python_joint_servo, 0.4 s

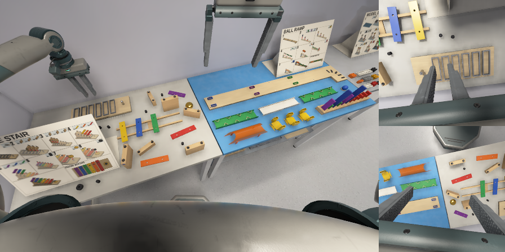R joints 112 31 -89 111 -68 95 -99, 511 -107 1268, 0 0 -100, 0 100 0, 128. L joints 74 59 -79 79 83 -86 40, 638 504 989, -1 -1 -100, -34 94 -1, 26. Torso joints 829. Base. Head 1 58. Camera 125 3 1539, 52 1 -85, 2 -100 0
right.servo_j([1.953, 0.547, -1.546, 1.946, -1.187, 1.655, -1.722])
right.gripper.move(0.128)
left.servo_j([1.293, 1.028, -1.385, 1.383, 1.456, -1.497, 0.696])
left.gripper.move(0.026)
torso.move(0.829)
base.move(0.000, 0.000, 0.000)
head.move(0.021, 1.019)

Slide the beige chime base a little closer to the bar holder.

right.servo_j([1.953, 0.548, -1.546, 1.947, -1.186, 1.655, -1.721])
left.servo_j([1.174, 0.845, -1.389, 0.906, 1.437, -1.315, 0.403])
